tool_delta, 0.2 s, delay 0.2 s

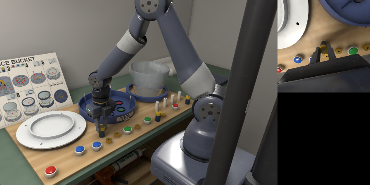R -133 526 760, -1 100 0, 71 1 70, 25. Base. Camera 583, 2 42 91, 100 -4 0

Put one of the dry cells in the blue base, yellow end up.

R511524446500500500477 B500500500
